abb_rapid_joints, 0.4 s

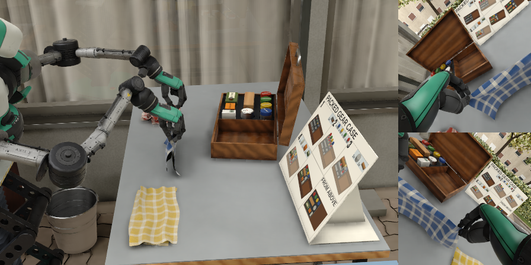R joints 78 12 -64 86 34 -87 57, 592 49 970, 5 2 -100, 99 9 5, 0, tips 16 39 125, 25 51 126, 6 52 126, -10 43 56, -22 42 51. L joints 88 64 -77 99 65 -61 35, 601 286 969, 4 0 -100, -100 8 -4, 0, tips 16 -42 122, 23 -55 125, 6 -54 123, -10 -43 56, -22 -42 51. Torso joints 235. Base. Camera 621 -1340 1702, 4 89 -46, 100 -6 -3
T_ROB_R: MoveAbsJ [77.6,11.7,-64.2,86.1,33.7,-86.9,56.5], vmax, fine, tool0;
T_ROB_R: g_MoveTo 0.0;
T_ROB_R: Set_thumb [15.6,39.3,125.3];
T_ROB_R: Set_index [24.7,51.1,125.8];
T_ROB_R: Set_middle [6.1,52.3,125.7];
T_ROB_R: Set_ring [-10.0,42.6,55.9];
T_ROB_R: Set_little [-21.8,41.7,51.2];
T_ROB_L: MoveAbsJ [88.0,63.8,-76.9,98.9,65.1,-61.2,34.8], vmax, fine, tool0;
T_ROB_L: g_MoveTo 0.0;
T_ROB_L: Set_thumb [16.1,-41.6,122.1];
T_ROB_L: Set_index [23.0,-54.8,124.6];
T_ROB_L: Set_middle [5.7,-54.3,123.4];
T_ROB_L: Set_ring [-9.9,-42.8,56.1];
T_ROB_L: Set_little [-22.2,-42.1,50.8];
Set_torso [235.4];
Set_base [0.0,0.0,0.0];

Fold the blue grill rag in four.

T_ROB_R: MoveAbsJ [73.5,15.7,-66.9,95.7,28.0,-85.8,60.9], vmax, fine, tool0;
T_ROB_R: g_MoveTo 0.2;
T_ROB_R: Set_thumb [17.0,57.6,118.7];
T_ROB_R: Set_index [21.6,42.2,122.4];
T_ROB_R: Set_middle [5.4,44.2,121.7];
T_ROB_R: Set_ring [-10.1,42.8,55.5];
T_ROB_R: Set_little [-21.4,41.7,51.2];
T_ROB_L: MoveAbsJ [83.9,70.4,-77.5,107.6,59.9,-54.4,39.0], vmax, fine, tool0;
T_ROB_L: g_MoveTo 0.1;
T_ROB_L: Set_thumb [16.4,-47.8,120.2];
T_ROB_L: Set_index [22.1,-49.9,122.9];
T_ROB_L: Set_middle [6.3,-52.3,122.5];
T_ROB_L: Set_ring [-9.9,-42.8,55.9];
T_ROB_L: Set_little [-21.9,-42.2,50.7];
Set_base [0.1,0.0,0.0];
